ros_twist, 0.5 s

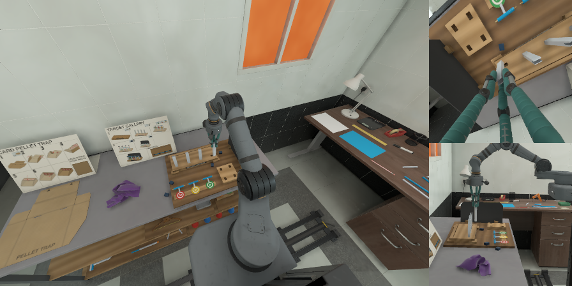R 646 -79 189, -1 0 -100, -22 98 0, 17. Base. Camera 15 142 921, 64 -23 -73, -34 -94 0

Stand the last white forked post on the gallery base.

twist: {linear: {x: 0.042, y: 0.018, z: -0.033}, angular: {x: -0.01, y: 0.00, z: -0.33}}
gripper: {position: 0.000}
cmd_vel: {linear: {x: 0.000, y: 0.000}, angular: {z: 0.000}}
